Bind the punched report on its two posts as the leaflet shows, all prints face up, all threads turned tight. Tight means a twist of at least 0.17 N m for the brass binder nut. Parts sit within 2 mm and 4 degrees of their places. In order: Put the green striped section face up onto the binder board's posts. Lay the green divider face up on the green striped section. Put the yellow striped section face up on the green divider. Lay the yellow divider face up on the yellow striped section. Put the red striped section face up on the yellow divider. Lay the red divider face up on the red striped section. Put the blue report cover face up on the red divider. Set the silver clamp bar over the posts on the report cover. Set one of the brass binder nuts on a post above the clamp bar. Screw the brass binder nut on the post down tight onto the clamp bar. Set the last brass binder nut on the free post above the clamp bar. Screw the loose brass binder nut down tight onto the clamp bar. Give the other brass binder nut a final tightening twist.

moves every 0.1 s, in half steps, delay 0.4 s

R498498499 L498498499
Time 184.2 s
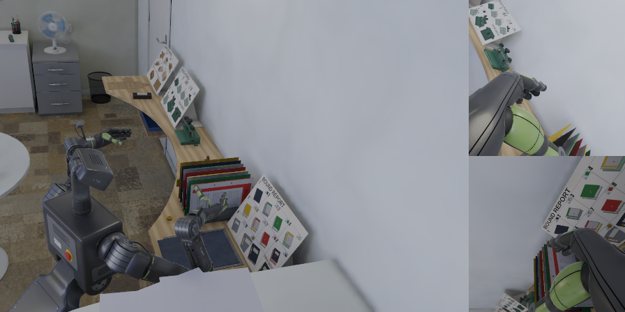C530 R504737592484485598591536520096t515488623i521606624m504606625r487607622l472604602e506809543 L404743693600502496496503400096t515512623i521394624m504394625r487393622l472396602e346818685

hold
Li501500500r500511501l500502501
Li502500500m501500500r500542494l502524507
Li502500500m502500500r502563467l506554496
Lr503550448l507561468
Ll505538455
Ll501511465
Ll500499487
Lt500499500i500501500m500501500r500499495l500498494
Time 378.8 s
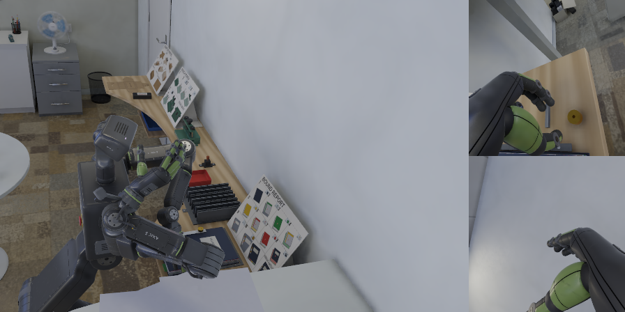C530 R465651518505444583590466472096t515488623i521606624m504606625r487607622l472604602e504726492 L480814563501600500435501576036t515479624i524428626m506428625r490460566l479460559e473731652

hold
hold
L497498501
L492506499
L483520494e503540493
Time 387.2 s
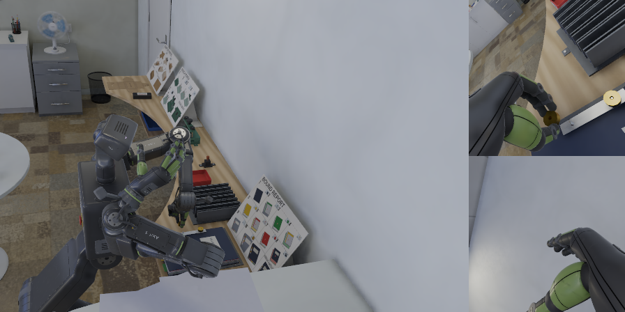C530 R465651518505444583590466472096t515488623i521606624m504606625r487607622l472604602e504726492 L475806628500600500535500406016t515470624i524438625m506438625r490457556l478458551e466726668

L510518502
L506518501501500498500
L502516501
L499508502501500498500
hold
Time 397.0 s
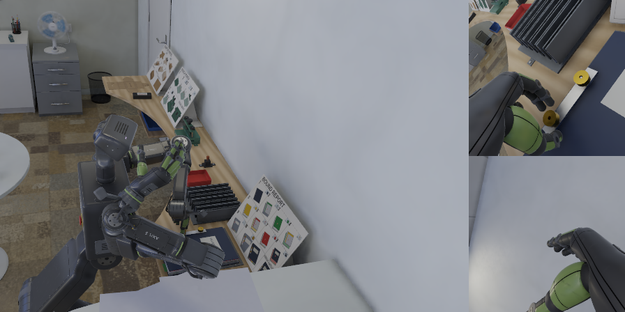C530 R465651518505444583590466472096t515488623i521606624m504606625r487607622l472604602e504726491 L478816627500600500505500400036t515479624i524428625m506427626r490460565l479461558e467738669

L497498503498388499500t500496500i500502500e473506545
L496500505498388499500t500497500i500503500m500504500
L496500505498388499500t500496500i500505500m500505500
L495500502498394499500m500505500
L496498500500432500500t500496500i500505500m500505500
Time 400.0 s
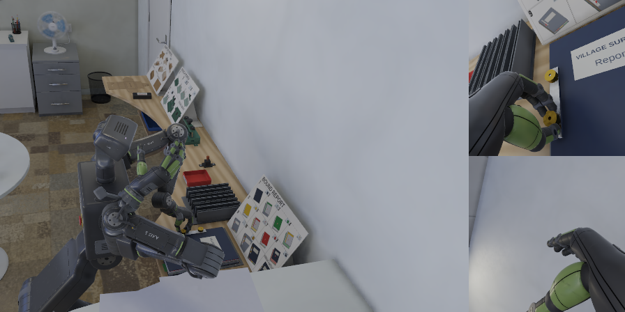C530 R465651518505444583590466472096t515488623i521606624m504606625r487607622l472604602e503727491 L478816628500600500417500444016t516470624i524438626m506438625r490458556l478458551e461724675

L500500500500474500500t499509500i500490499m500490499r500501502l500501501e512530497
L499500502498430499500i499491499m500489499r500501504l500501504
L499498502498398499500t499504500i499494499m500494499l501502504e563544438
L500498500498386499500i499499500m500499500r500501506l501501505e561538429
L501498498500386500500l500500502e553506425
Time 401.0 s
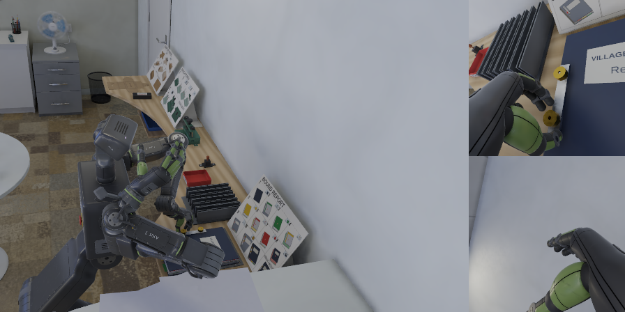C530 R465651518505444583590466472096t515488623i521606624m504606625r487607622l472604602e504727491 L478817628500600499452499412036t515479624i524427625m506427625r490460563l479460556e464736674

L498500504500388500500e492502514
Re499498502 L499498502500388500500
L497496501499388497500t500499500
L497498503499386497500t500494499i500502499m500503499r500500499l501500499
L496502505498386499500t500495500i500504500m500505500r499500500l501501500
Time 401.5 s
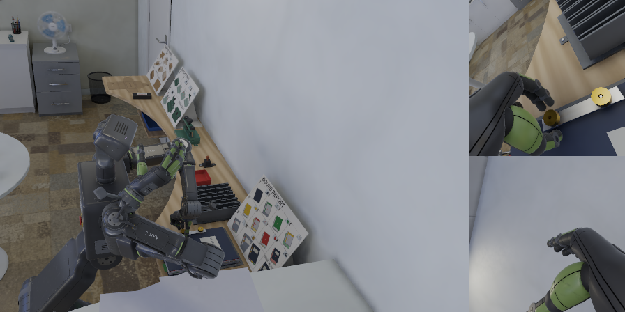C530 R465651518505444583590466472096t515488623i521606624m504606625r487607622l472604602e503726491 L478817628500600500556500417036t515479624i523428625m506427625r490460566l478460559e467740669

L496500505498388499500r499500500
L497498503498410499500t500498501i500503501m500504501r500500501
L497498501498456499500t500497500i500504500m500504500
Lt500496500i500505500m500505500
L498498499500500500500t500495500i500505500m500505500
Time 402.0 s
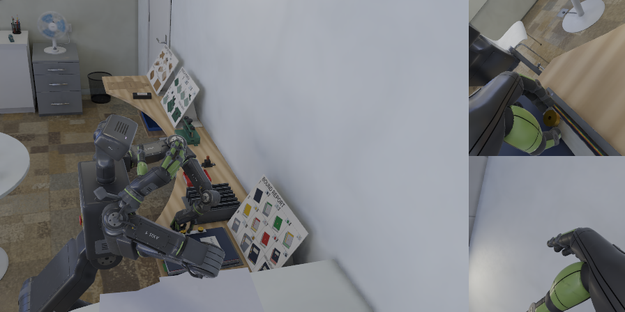C530 R465651518505444583590466472096t515488623i521606624m504606625r487607622l472604602e504726492 L478817628500600501599500511029t515475624i523429625m506430625r490460566l479461559e460742680

Lt500499500i500505500m500505500
Lt500501500i500505500m500500499
L497500501501522498500t500498499i500501500m500502499
L500500500501568498500t500492498i500502499m500504498r500500499e539490458
L500500500500602500500t500487497i499504498m500506498r500500497l500499498
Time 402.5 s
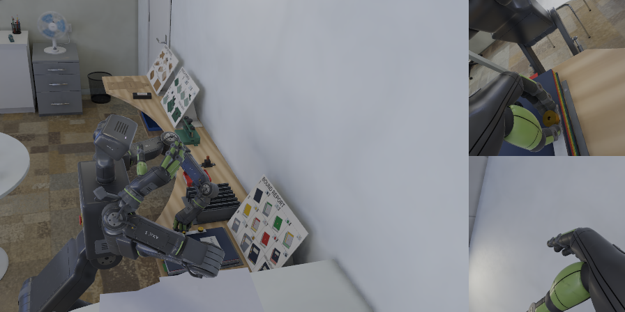C530 R465651518505444583590466472096t515488623i521606624m504606625r487607622l472604602e504726491 L478816628500600500586500550020t515471625i523436625m506436626r490460567l479461559e453743687

L501498498502612501500i499505498m500506498l501500497
L499498497502614501500t500487497i499506498m500507498r500500497l501500497
L498498499502616501500t499487496i499507498m499508497r500500497l501499497e533480447
L498498499502616501500t499486496i499508498r500500497l500500498
L496498498502614501500r500500497l500500498
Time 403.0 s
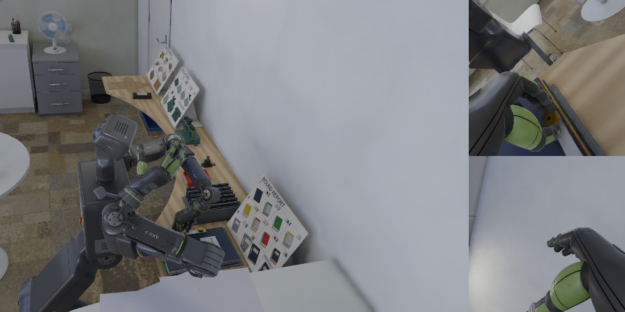C530 R465651518505444583590466472096t515488623i521606624m504606625r487607622l472604602e504726492 L478817628500600500600500508017t516470624i524438625m506437625r490460565l479461559e460742680

L496498500500614500500r500500497l500500498
L496498500500616500500l500499498e502464490
L496498500502616501500r500499497l500499498
L497498501502614501500
L497498503502612501500e478484534
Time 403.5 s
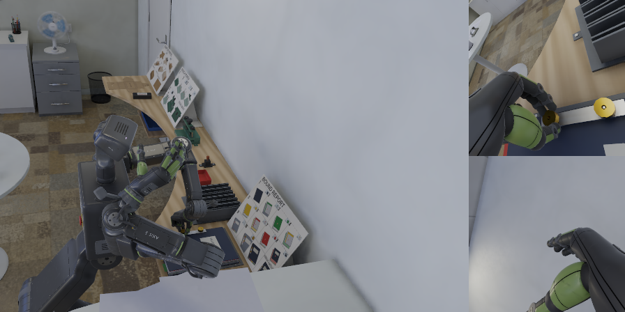C530 R465651518505444583590466472096t515488623i521606624m504606625r487607622l472604602e503726491 L478817628500600500554500416016t517469624i524438625m506437625r490460561l479461554e468737667

L497498503502612501500t499486496r500499499l500499499
L497498503500612500500
L494498504500610500500e431490590
L494498504500592500500t499491498i499504499m500504499e422516596
L496498505500548500500t500499500i500501500m500501500e449516560
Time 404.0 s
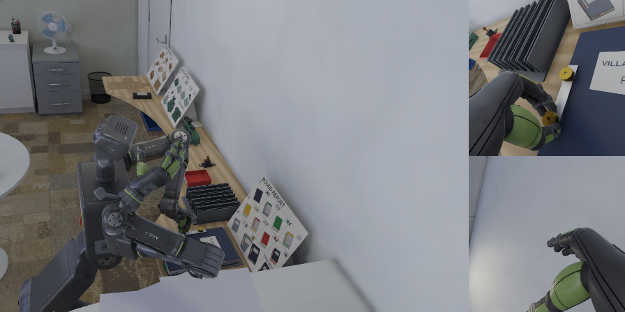C530 R465651518505444583590466472096t515488623i521606624m504606625r487607622l472604602e504726491 L478817627500600500449500414016t516469624i524439625m506438625r490459557l479460552e465729670

Lt500502500i500499500m500498500e479518521
L499500502500498500500t499504500i500497500m500496500e492518512
L499500502500478500500t499508499i500492499m500492499r500501502l500501501e510524498
L498500504498434499500t499508499i499490499m500492499l501502503
L499500502498400499500t499505500i500493500r500501506l501502505e565544433
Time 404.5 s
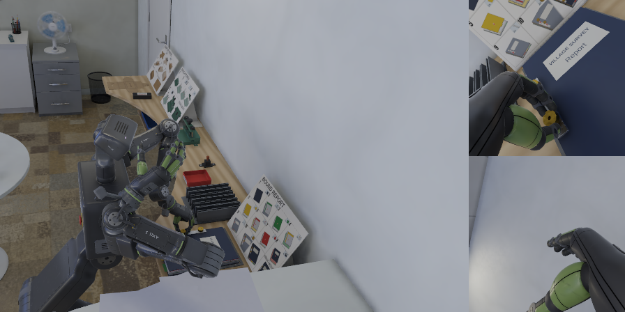C530 R465651518505444583590466472096t515488623i521606624m504606625r487607622l472604602e504726492 L477816627500600500402500482017t517470625i524437626m506437626r490459557l478459551e451727688

L500498500500388500500i500498500r500500504l500501504e565536424
L501496498500386500500r500500503e557500422
L498498499499384497500m501500501r500500502l500500502e544482430
L500498500501384498500
L497498501500386500500r500500502l501500502e512524483
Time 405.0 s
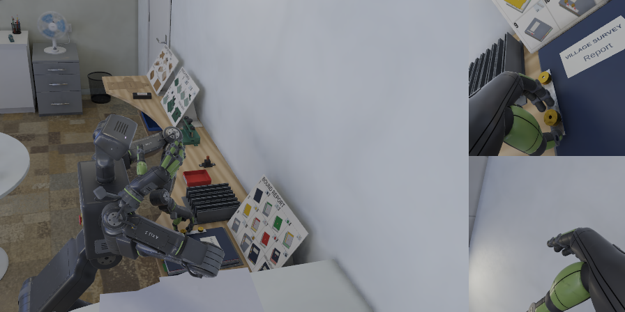C530 R465651518505444583590466472096t515488623i521606624m504606625r487607622l472604602e504726492 L477817628500600500418500442036t516479624i524427625m506428625r491460560l479461554e457736682

L497498503500386500500r500500502e507504490
L499498502498386499500l500500502
L500498500498388499500r499500502e492504512
L497500503498388499500e487494518
L497498503499388497500t500497499m500502499
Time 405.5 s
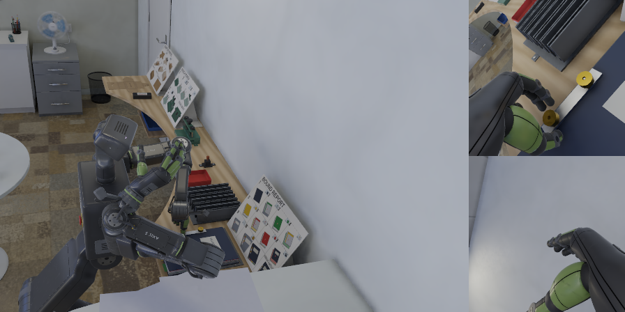C530 R465651518505444583590466472096t515488623i521606624m504606625r487607622l472604602e504726492 L478817628500600500513500401036t515479625i524428625m507427626r491460564l479461558e467738669

L497496503498388499500t500493499i499502500m500504499r500500499l500500499
L498496504498388499500t500495500i500504500m500506500r500499500l501500500
L496502505500386500500i500504500e452504562
L497500503498404499500t499498500i500504500m500505500
L497498501498450499500t499497500i500504500m500505500
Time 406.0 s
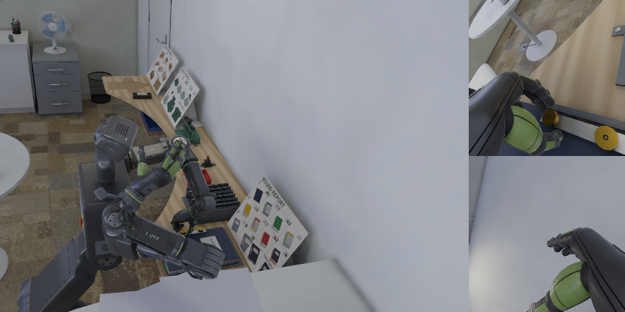C530 R465651518505444583590466472096t515488623i521606624m504606625r487607622l472604602e503727491 L478817628500600500594500466035t515478624i524428625m507428626r490460566l478461560e465739673

Lt500496500i500504500m500505500
Li500504500m499500500
Lt500499500i500504500m500499499
Lt500501500i500504500
L497500503500504500500t500499500i500501500m500502500
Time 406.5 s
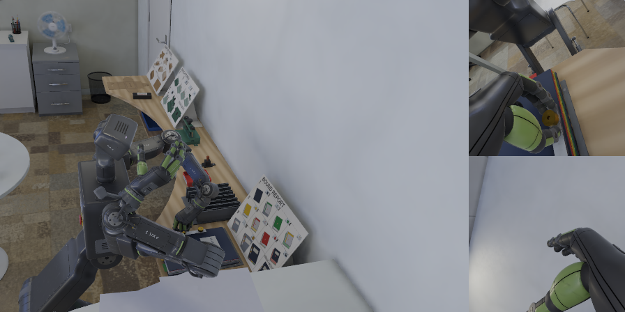C530 R465651518505444583590466472096t515488623i521606624m504606625r487607622l472604602e504726491 L478817629500600500586500550023t515472624i524434625m507435625r490459566l479461560e454740687

L497500501500540500500t500494499i499502499m500505499r500500498l500500499
L498500499500584500500t500493498r500500497l500500497
L501498498500608500500t500492498i499503499m500504499
L499498497502614501500t499492498i500504499m500504499r500500497l501500497
L499498497503616499500t499491498i500505499m499505498r500500497
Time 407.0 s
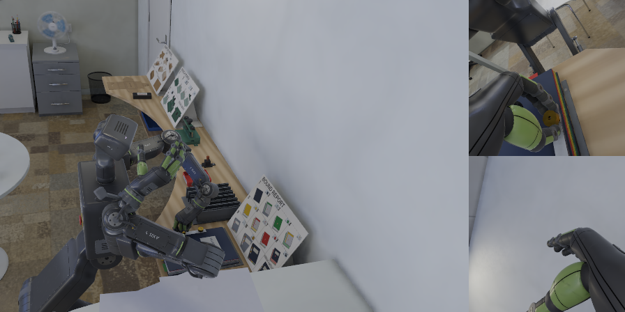C530 R465651518505444583590466472096t515488623i521606624m504606625r487607622l472604602e504726491 L478817628500600500587500549020t515471624i524438626m507435625r490459566l479461560e454740687

L498498499502616501500t499490497m499506497l501499498e530478448
L496498498502614501500t498489497i499506498m500507497r500500497l500500498
L496498498500614500500t498487496i499507498m500507497l500500498
L497496501500616500500r500499497l500500498
L497496501502616501500r500499497l500499498e501462487
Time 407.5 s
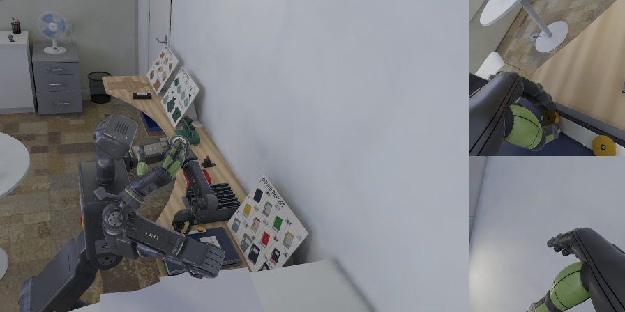C530 R465651518505444583590466472096t515488623i521606624m504606625r487607622l472604602e504726491 L478817628500600500590500457016t517469624i524438625m506436625r490460562l479461556e465739672

L496498500503614499500i499505498
L495498502502614501500e485478524
L497496503502614501500r500499499l500499499e473484545
L497498503500612500500
L496498505500612500500e448470567
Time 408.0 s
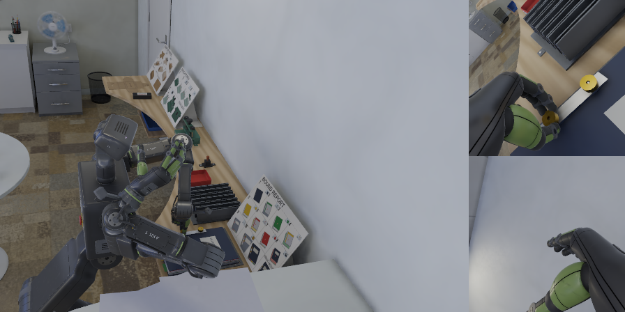C530 R465651518505444583590466472096t515488623i521606624m504606625r487607622l472604602e503726491 L478817628500600500504500400016t516469624i524439625m506437625r490459558l479460553e468731665

L496498505502610501500t499489497i499504499m500506498r500499499e425494598
L496496505500574500500t499495499i500502500m500502500e432512583
L498496505500528500500t500501500i500499500m500499500r500501500e464518541
L498498504t499503500i500498500m500498500r500501501
L499498502498494499500t499505500i500496499m500496499e494518508
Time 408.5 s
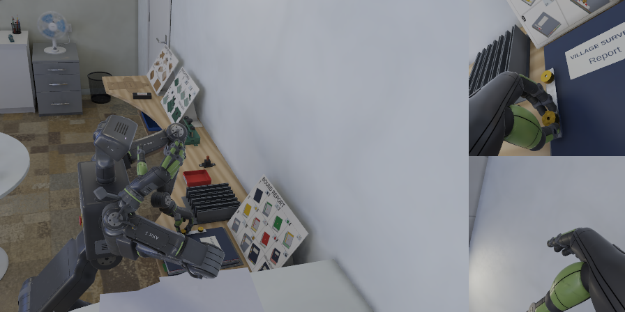C530 R465651518505444583590466472096t515488623i521606624m504606625r487607622l472604602e503726491 L478817627500600500413500450016t516469624i524439625m506437625r490458556l478459551e460724677

L499500502498456499500t498509500i500491500m500492500r500501502l500501503
L499500502498412499500m500494500r500501506
L500498500498392499500t499504500l501502504e563546432
L500498500500386500500m500499500l501501504e557530427
L498498499501384498500r500500502l501501504e551492424
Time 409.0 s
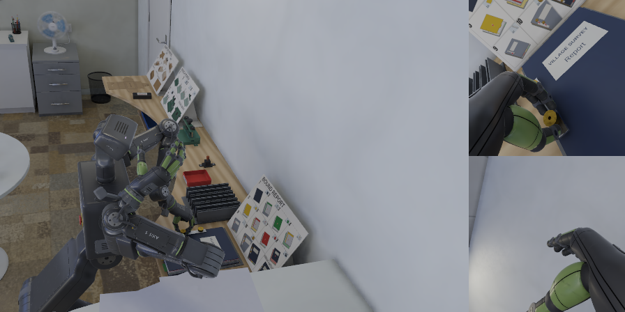C530 R465651518505444583590466472096t515488623i521606624m504606625r487607622l472604602e504726491 L477816628500600500402500481022t516472624i524436625m506434625r490458557l478459551e451728688

L498498499501384498500r500500502l500500504e538482434
L499496502501384498500r500500502l500500502
L497498501498384499500r500500502l500500501
L497500501498386499500
L498500504498388499500e496508509
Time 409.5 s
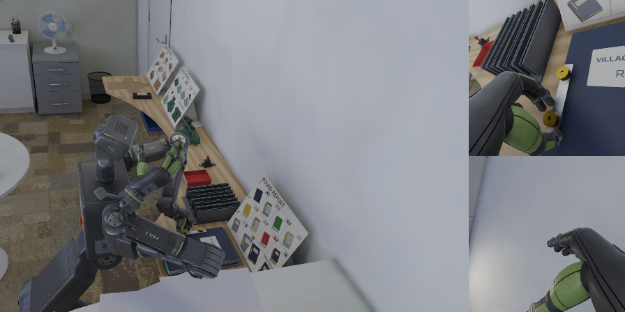C530 R465651518505444583590466472096t515488623i521606624m504606625r487607622l472604602e504727491 L478817628500600500459500409036t515479624i524428625m506428625r490460563l479461557e465735672

Re502496505 L498498504498388499500i499500500e492492514
L499498502498388499500t500497500i499503500m500503500
L496500500498388499500t500496499i499501500m500502499
L497496503498388499500t500498500i500502500m500502500
L496500505498386499500t500496500i500504500m500505500
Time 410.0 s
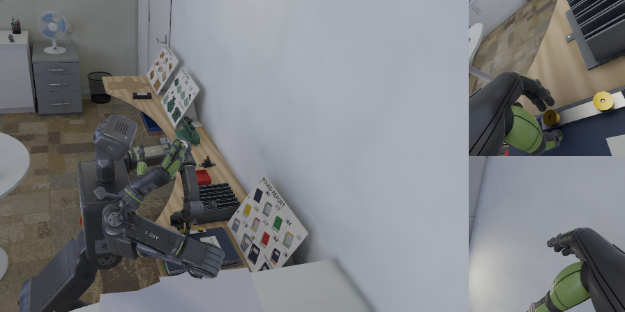C530 R465651518505444583590466472096t515488623i521606624m504606625r487607622l472604602e504726491 L478817628500600500563500422036t515479624i524428625m506428625r491460565l479461559e467740669

L497500503500390500500m500504500e447502564
L495498502500426500500t500496500i500504500m500505500
Lt500496500i500504500m500504500
L498498499498496499500t500496500i500504500m500504500
Lt500501500i500504500m500499500
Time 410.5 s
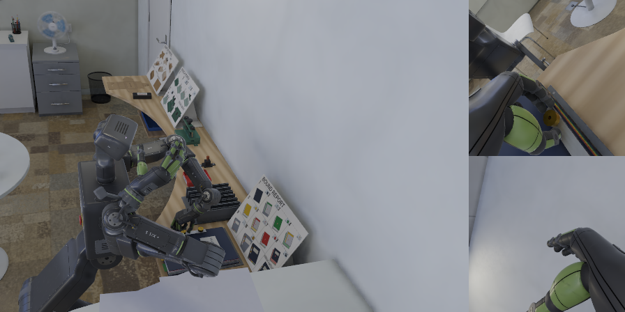C530 R465651518505444583590466472096t515488623i521606624m504606625r487607622l472604602e504726492 L478817628500600500598500520029t515475624i523431625m506431625r491460565l479461559e458743682

Li500504500m500499500
Lt500497499i500500499m500502499
L499498502501520498500t500492498i500502499m500505499r500500499l500500499
L499500502501564498500r500500497l501500497
L500500500502600501500t500493499i499503500
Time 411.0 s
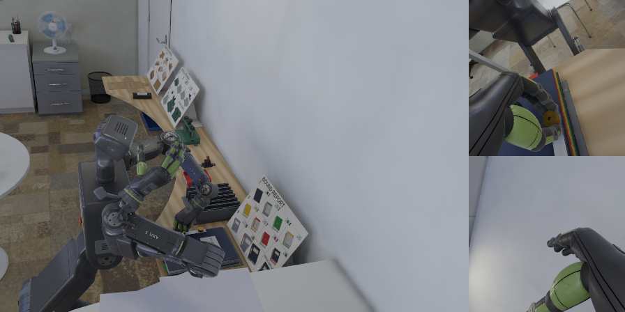C530 R465651518505444583590466472096t515488623i521606624m504606625r487607622l472604602e504726492 L478817628500600500586500551020t515471625i523437625m506436625r491460565l479461559e453742687

L499498497502612501500t500492498i499504499m500505498r500500497l501500497
L498498499502612501500t500491498m500506498r499500497l500500498
L498498499502614501500t499490497i499506498l500500498e532476449
L498498499502614501500t498489496m500507497r500500497l500500498
L498498499502614501500t498488496i499506498l500499498
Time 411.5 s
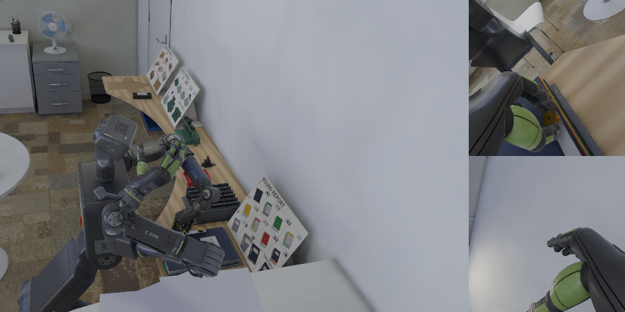C530 R465651518505444583590466472096t515488623i521606624m504606625r487607622l472604602e504726492 L478817628500600500600500510017t516470624i524438625m506436625r491460563l479461557e460742680

L497498501500614500500r500499497l500499498
L497498501500614500500l500499498
L497498501500614500500e499462493
L497498501502614501500
L497498501502614501500r500499499l500499499e481478533
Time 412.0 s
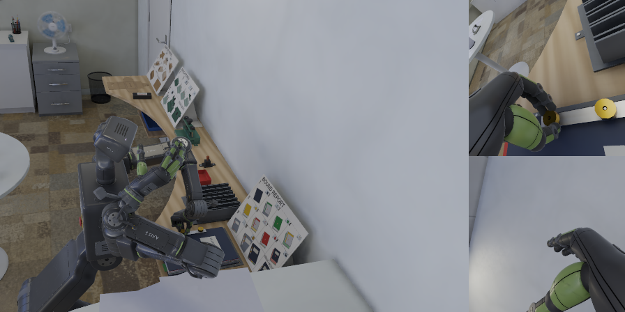C530 R465651518505444583590466472096t515488623i521606624m504606625r487607622l472604602e503727492 L478817628500600500555500417016t517469624i523438625m506437625r490460559l479461554e468737668

L497498503500612500500
L497498503500612500500
L497498503502610501500t498488497r499498499e436490583
L497498503500594500500t499492498i500503499m500505498r500499500e422516596
L497498503498552499500t500498500i500501500m500501500r500501500e445516563
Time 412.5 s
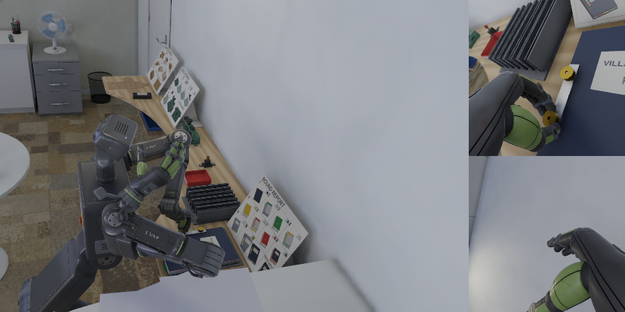C530 R465651518505444583590466472096t515488623i521606624m504606625r487607622l472604602e504726492 L478817628500600500451500413016t516469624i523438625m507437625r490459557l478459551e466729669

Lt500502500i500499500m500499500e476520524
L499498502500498500500t499504500i499497500m500497500
L499498502500482500500t499507500i500494500m500493500r500500501l500500501e505524498
L500498500500440500500t499507500i500491500m500492500r500501502l500501504
L499500502498402499500t499505500i500494500m500495500r500501506l500501503e565544439
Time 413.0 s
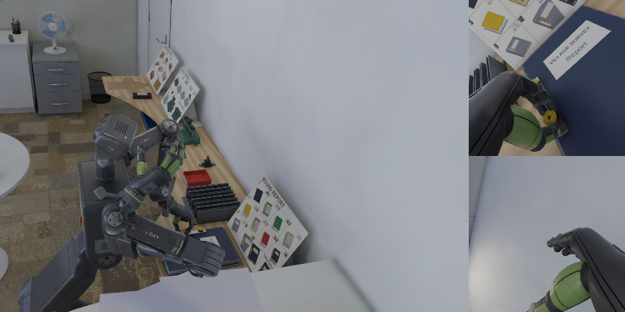C530 R465651518505444583590466472096t515488623i521606624m504606625r487607622l472604602e504726492 L477817628500600500402500481017t517469624i524437625m507436625r490458556l478459551e451727688

L500500500499388497500t499503500i500497500r500501504l501502505e565540428
L501498498501386498500l501500503e559508423
L500498500500384500500r500499504l500500503e547482425
L500496500501384498500r500500504l500500502
L497498501501384498500r500499503e513524480
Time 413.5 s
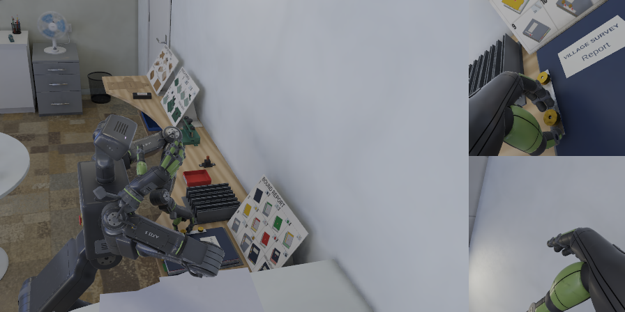C530 R465651518505444583590466472096t515488623i521606624m504606625r487607622l472604602e504726492 L477817628499600500417499444034t516477624i524428625m507428625r490460559l478459554e457735683

L497498503498386499500r500500502l500500501e507508485
L499498502498388499500e502500496
L500498500498388499500l501500501
L499498502498386499500l501501501e488496523
L497502503498386499500t500499500m500501500
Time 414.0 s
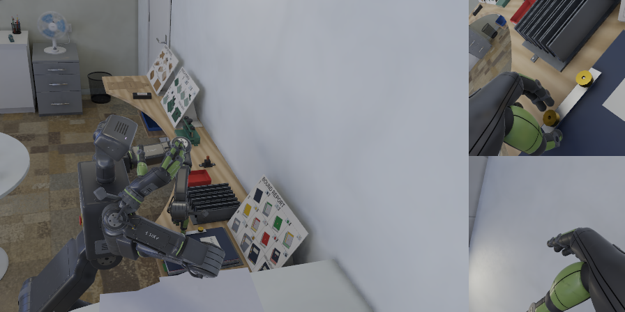C530 R465651518505444583590466472096t515488623i521606624m504606625r487607622l472604602e504726492 L478817628500600500512500401035t515479624i524428625m507428625r490460565l478460558e467739669

L498496504498388499500t500495500i500502500m500503500r500500499l500500499
L496498505498388499500t500496500i500504500m500505500r499500500l500500501e462512555
L497498503499388497500t500496500i500504500m500505500l500500501
L497500503500402500500t500497500i500504500m500505500l500500501
L497500503499446502500t499497500i500504500m500505500
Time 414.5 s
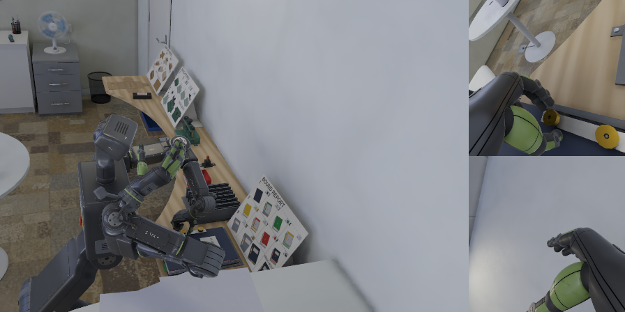C530 R465651518505444583590466472096t515488623i521606624m504606625r487607622l472604602e504726492 L478817628500600500593500464035t515478624i524428625m507428625r490460566l479461559e465739673

L497498501498484499500t499497500i500504500m500505500r501500500
Lt500497500i500504500m499500500
Lt500499500i500504500
Lt500501500i500502500m500499499
L497498501500502500500t500496499m500504499r500500499l500500499
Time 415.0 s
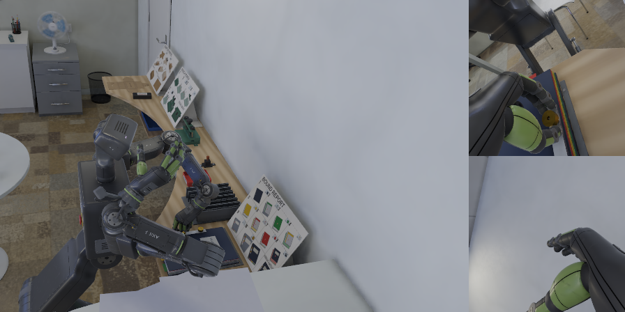C530 R465651518505444583590466472096t515488623i521606624m504606625r487607622l472604602e504726492 L478817629499600500587500550023t515473624i524434625m507435626r489460566l478461560e454741687

L497500501500536500500t500493499i499503499m500506499r500500497l501500497
L500500500501582498500m500505499
L501498498502606501500r500500497l501500497e554488432
L499498497502614501500t500493498i500503499m500504498r499500497l500500497
L498498499502614501500t499492497i500505498m500505498
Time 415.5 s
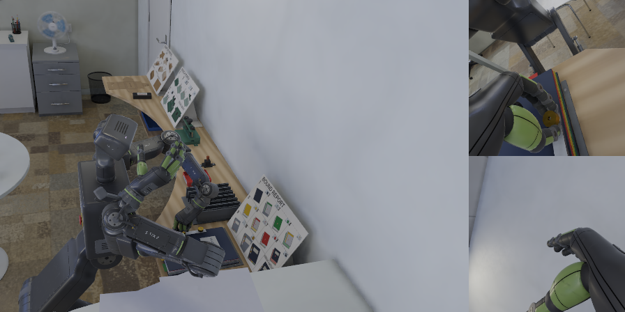C530 R465651518505444583590466472096t515488623i521606624m504606625r487607622l472604602e504726492 L478817629500600500588500547019t515471624i524437626m506436625r490460566l479461559e453741687

L497498501502614501500t499491497i499506498m500506498r500500497l500500498
L497498501500614500500t498490497m500507498r500499497l501499498e521472457
L498498499500614500500t499488497l501499498
L497498501503614499500r500499497l500499498
L497498501502614501500m500507497
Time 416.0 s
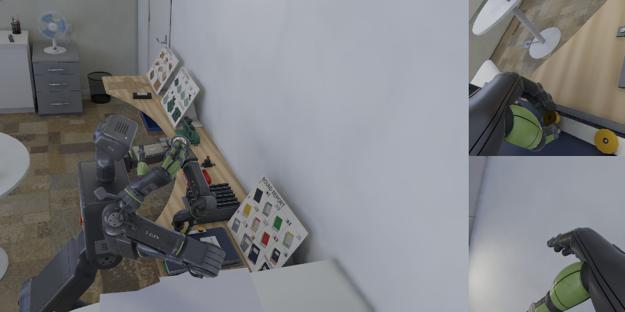C530 R465651518505444583590466472096t515488623i521606624m504606625r487607622l472604602e504726492 L478817628500600500587500450017t517469624i524437625m506437625r490460561l479461555e465739672

L497498501502614501500r500499498l500499499
L497498501500612500500e486478522
L499498502500612500500e475484541
L499498502502614501500t498489496r499499499l500499499
L497498501502614501500e452468562
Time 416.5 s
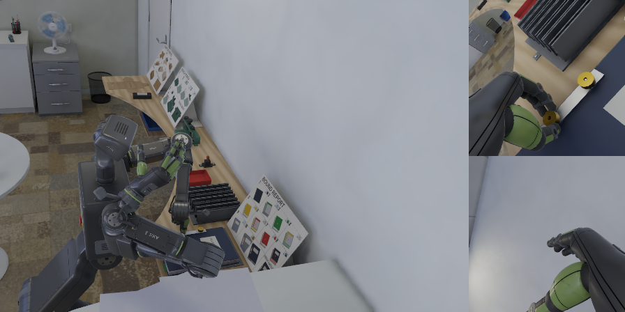C530 R465651518505444583590466472096t515488623i521606624m504606625r487607622l472604602e504726492 L478817628500600500494500400016t516469624i524438625m506438625r490459557l479459552e468731665

L497498503500612500500t498489497m500505498e424496597
L497498503500578500500t499495499i500502499m500503499e431516585
L497498503501530498500t500501500i500499500m500500499r501501501l500501501e467520540
Lt500503500i500498500m500498500e488520517
L499498502498496499500t500505500i499496500m500496500
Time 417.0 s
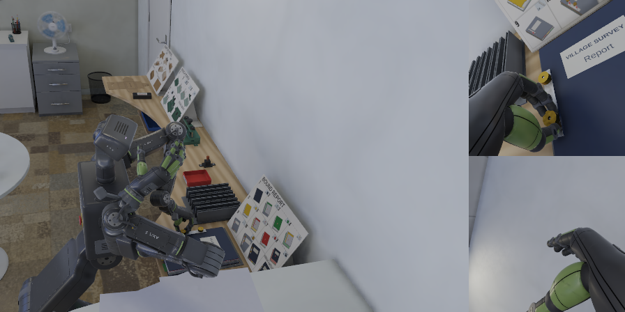C530 R465651518505444583590466472096t515488623i521606624m504606625r487607622l472604602e504726492 L477817628499600500409499458016t516469624i524438625m506438625r490458556l478458551e460724676

L501498503498462499500t500508500i500492500m500491500r500501502l500500501
L501500503498416499500i500492500r499499504l501503503
L500500500498392499500t499504500i500496500m500495500r500501505l501502505e564548435
L501498498500386500500m500499500r500501503l500500504e558538430
L499498497500386500500r500500502l500500502e551496424
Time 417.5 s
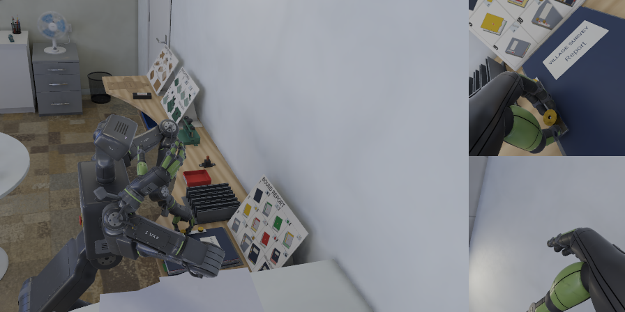C530 R465651518505444583590466472096t515488623i521606624m504606625r487607622l472604602e504726492 L477817628500600500403500477024t516473624i523433625m506434625r491459557l478459552e450728688

L498498499500384500500r500500502l500500502e540480430
L499496502501384498500
L499498502501386498500r500500502l501500502
L497500501498386499500r500500502
Re502502501 L497500501498386499500r500500502e497510507
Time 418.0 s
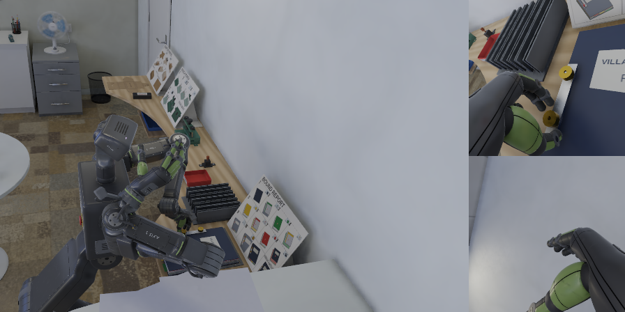C530 R465651518505444583590466472096t515488623i521606624m504606625r487607622l472604602e504726492 L478817628500600500467500405036t515478624i524428625m506427625r490459562l478460557e465736672

L498498504498388499500l500500501e491494516
L499496502498388499500t500499500i500501500m500502500
L497498501498388499500t500498500m500501500
L497500503498388499500t500500501e466512552
L496500505498388499500t500496500i500504500m500504500
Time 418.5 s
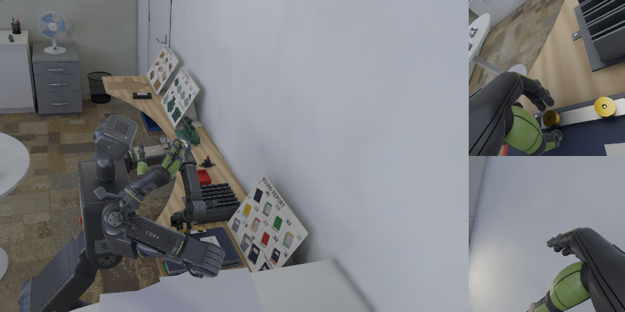C530 R465651518505444583590466472096t515488623i521606624m504606625r487607622l472604602e504726492 L478817628500600500570500428036t515478624i524428625m506427625r490459565l479461559e467740669

L496498505500388500500t500496500
L495498502500422500500t500495500i500504500m500505500
L496498500498468499500t500496500i500504500m500505500
Lt500496500i500504500m500504500
Lt500496500i500504500m500505500
